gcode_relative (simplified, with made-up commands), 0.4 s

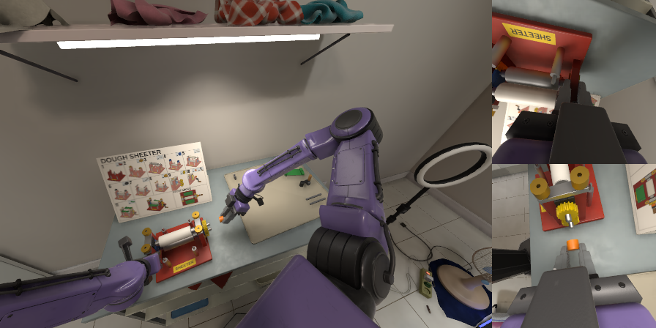R 429 -232 108, 21 56 -81, 93 -36 -1, 21. L 484 45 90, 54 -19 -82, 34 94 0, 16. Base. Head -42 42. Camera 113 -58 718, 55 -50 -67, -67 -74 0

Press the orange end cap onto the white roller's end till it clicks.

T1 G91 G1 X8.4 Y23.2 Z-1.7 A0.8 B-0.8 C0.6 S0.0
T2 G91 G1 X0.0 Y0.0 Z0.0 A0.0 B0.0 C0.0 S0.2
